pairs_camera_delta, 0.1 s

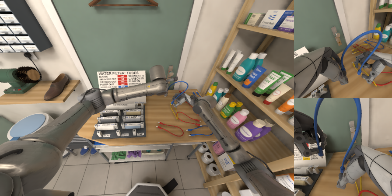R 195 29 741, -74 42 53, 9 -71 69, 19, tips 16 26 122, 17 76 124, 7 47 80, -11 43 71. L 137 -31 691, 26 77 59, -14 63 -76, 0, tips 18 -39 122, 19 -63 123, 7 -49 68, -11 -46 60. Base. Head 3 43. Camera 1534, 0 -73 -69

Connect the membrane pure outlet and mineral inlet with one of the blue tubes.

R: position x=+0 y=+0 z=+0 grip=-7 thumb thumb_x=+1 thumb_y=+4 thumb_z=+0 index index_x=+0 index_y=-5 index_z=+0 middle middle_x=+0 middle_y=+0 middle_z=+0 ring ring_x=+0 ring_y=+0 ring_z=+0 | L: position x=+0 y=+0 z=+0 grip=-1 thumb thumb_x=+4 thumb_y=-26 thumb_z=-13 index index_x=+4 index_y=+24 index_z=-15 middle middle_x=+0 middle_y=+1 middle_z=+1 ring ring_x=+0 ring_y=+1 ring_z=+0 | base forward=+0 left=+0 turn_left=+0.0
